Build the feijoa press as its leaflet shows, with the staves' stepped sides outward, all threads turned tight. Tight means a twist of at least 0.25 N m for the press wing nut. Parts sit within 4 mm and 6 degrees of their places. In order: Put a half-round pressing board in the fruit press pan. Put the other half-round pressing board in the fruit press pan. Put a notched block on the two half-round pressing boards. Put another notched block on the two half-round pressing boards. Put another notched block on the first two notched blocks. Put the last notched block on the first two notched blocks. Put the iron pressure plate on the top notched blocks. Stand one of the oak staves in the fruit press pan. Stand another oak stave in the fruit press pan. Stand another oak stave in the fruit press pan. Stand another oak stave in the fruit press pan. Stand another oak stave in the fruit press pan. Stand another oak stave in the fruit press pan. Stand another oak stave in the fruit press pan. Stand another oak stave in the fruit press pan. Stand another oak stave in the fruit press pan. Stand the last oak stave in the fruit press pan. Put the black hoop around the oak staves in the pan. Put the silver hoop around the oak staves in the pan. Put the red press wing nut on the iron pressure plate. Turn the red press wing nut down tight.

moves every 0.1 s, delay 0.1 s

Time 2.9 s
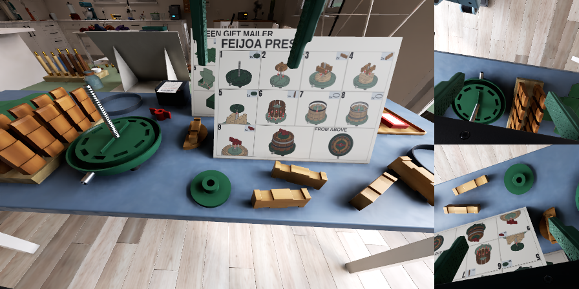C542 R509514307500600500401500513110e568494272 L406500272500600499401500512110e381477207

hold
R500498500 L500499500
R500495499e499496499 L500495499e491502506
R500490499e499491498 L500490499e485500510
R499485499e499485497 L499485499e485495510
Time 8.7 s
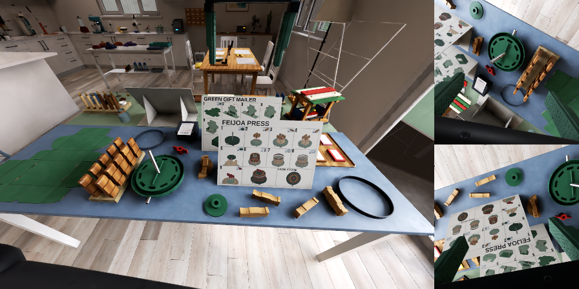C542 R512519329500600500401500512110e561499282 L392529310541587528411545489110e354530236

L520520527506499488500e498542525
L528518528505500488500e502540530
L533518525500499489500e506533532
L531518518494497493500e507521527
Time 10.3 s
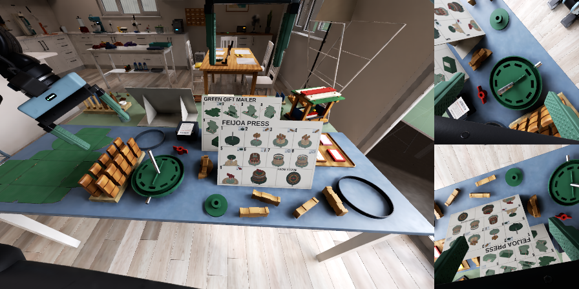C542 R512519330500600500401500512110e561499282 L430559326538592506423535446110e365545272

L512510498494493509500e509489513
L509509499496493509500e508486510
L507508499497493509500e507485508
L505507498497494509500e507487508
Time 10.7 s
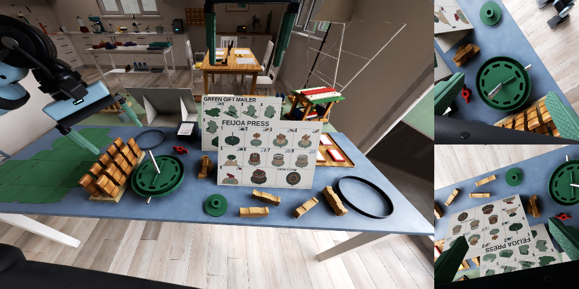C542 R512519330500600500401500512110e561499282 L435564325525597502426520436110e368540277

L504506498497494509500e507489508
L503505499498494508500e507488507
L502504499499494507500e506487505
L500504499499495507500e505489504
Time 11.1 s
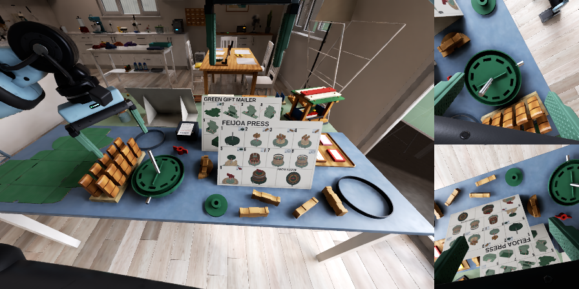C542 R512519330500600500401500512110e561499282 L437566325513599500430509429110e371534280

L499503500500495506500e505491504
L499503500500496506500
L499502499500497505500e503494503
L499501500500497503500
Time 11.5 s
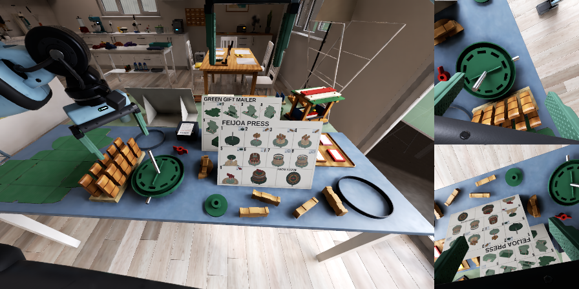C542 R512519330500600500401500512110e561499282 L436568324503600500434502424110e373531281

L499500500500498502500
Re500501500 L499501500500499502500e501496500
L500500500500499501500
hold
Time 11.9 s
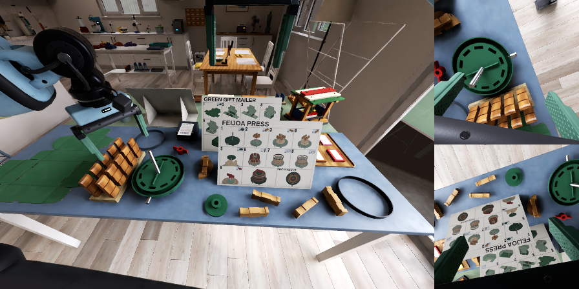C542 R512519330500600500401500512110e561499282 L436568324500600500437500422110e374530281

hold
hold
R507506498500505500500 L505506504500493499460
R516514495500512500500e528502499 L512513509499484498460
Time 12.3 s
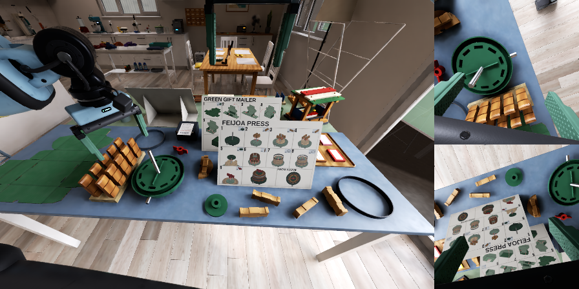C542 R513520329500600500401500515110e563499282 L437569325501600500440500420100e374530282

R530525491500522500500 L523524516498472497460
R541533487500531500500 L533533523498460496460e519507520
R548539485500536500500 L538540527499453495471e522509522
R549541484500537501500 L539541529500450494500e524511522
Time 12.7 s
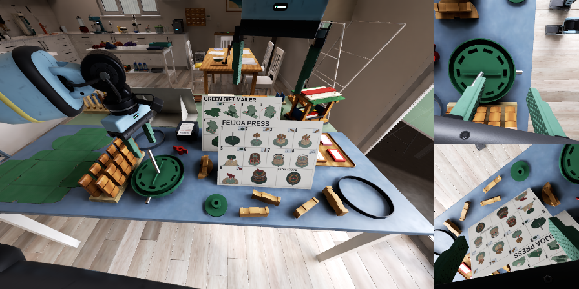C542 R528533324500600500416500554110e586503279 L449582333506600499490500401042e382533290

R548541483500537501500 L539542530501449493500e525513521
R548540483500537500500 L539542530502449493500
R549542483499538500500 L538543531503449494500
R550542483500538500500 L538543531504449495500
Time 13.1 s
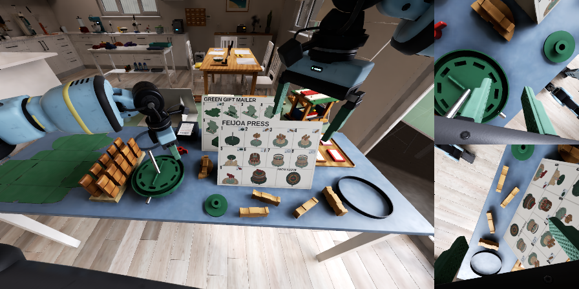C542 R549551317500600500457500590110e610511270 L466600347512599509561500421042e394540300

R549541483500538500500e541517469 L537542531505449496500
R549541483500537500500 L535542530506450497500
R549540483500537500500 L529545526506458498500
R549541484500538500500 L523546520505468499500
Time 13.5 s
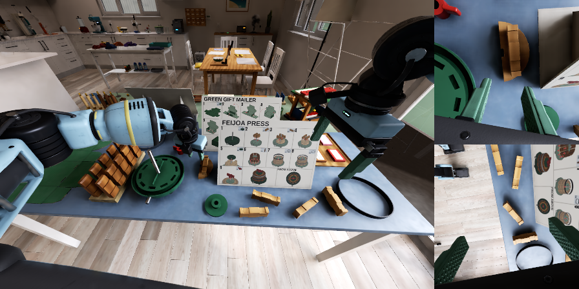C542 R573571309500600501519500598110e626519256 L481621360504597524599500484042e412549307

R548541484500538500500 L513538512503481499500
R549541483500537500500e525523462 L505526505502492500500
R547539483500536500500 L500512502501498500500
R543536485500534500500 L500504500
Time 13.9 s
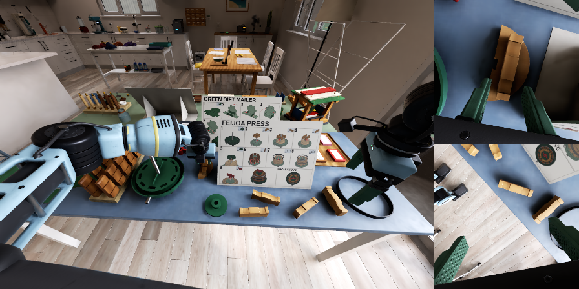C542 R591587303500600500563500578110e638530240 L484631362501597526600500497042e420556309

R533529488500525500500
R522518493500516500500
R510508497500508500500
hold
